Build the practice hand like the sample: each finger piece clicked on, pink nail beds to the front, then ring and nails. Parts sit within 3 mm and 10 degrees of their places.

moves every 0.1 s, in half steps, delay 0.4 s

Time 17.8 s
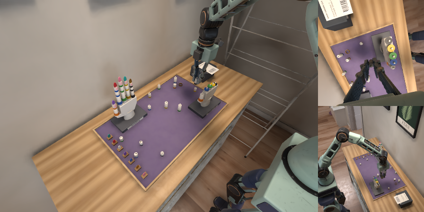C549 R552621405500600501567501426015e567505331

R532522494
R512530500
R502520499
R498506501
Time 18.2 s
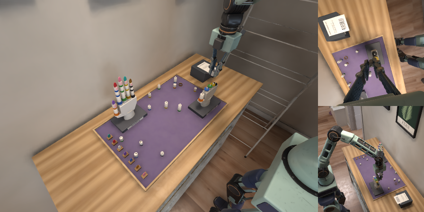C549 R568610402500600500567500425015e578497326

hold
hold
R500508500
R500516500
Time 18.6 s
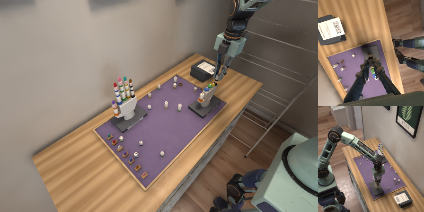C549 R572615401501600500567499425015e578498327

R500520500
R500518500502500499500
R500520500
R499520498
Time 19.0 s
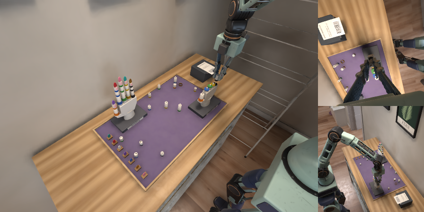C549 R572615401501600500567500425015e578498327

R500520500
R500524500
R500526500
R500528500
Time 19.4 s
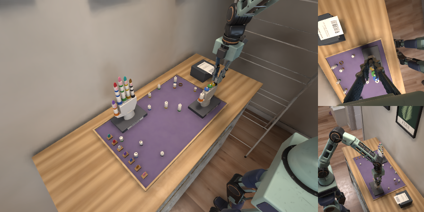C549 R572620401501600501567500425015e577499329

hold
hold
hold
R500518500
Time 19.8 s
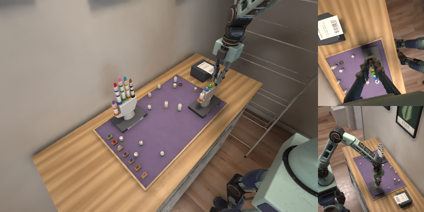C549 R572620401500600501567501426015e577499330

R500508500
R500502500
R500494500
hold
